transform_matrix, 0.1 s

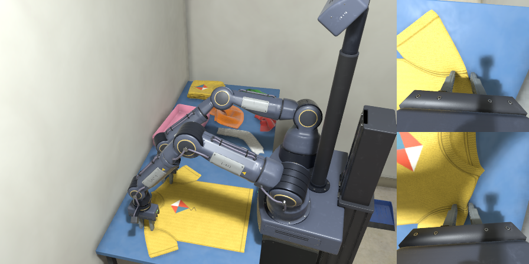R 606 5 14, 0 0 -100, 100 10 0, 27. L 575 268 14, -1 0 -100, 100 10 -1, 36. Base. Camera 28 1018 1159, 30 -74 -60, -93 -36 -3
right matrix: -0.096 0.995 -0.003 0.606 0.995 0.096 -0.003 0.005 -0.003 -0.003 -1.000 0.014; gripper: 0.027
left matrix: -0.098 0.995 -0.006 0.575 0.995 0.098 -0.002 0.268 -0.001 -0.006 -1.000 0.014; gripper: 0.036
base: 0.000 0.000 0.000

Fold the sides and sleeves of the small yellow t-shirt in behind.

right matrix: -0.096 0.995 0.004 0.606 0.995 0.096 0.000 0.004 -0.001 0.004 -1.000 0.011; gripper: 0.036
left matrix: -0.099 0.995 -0.001 0.575 0.995 0.099 -0.002 0.268 -0.002 -0.001 -1.000 0.011
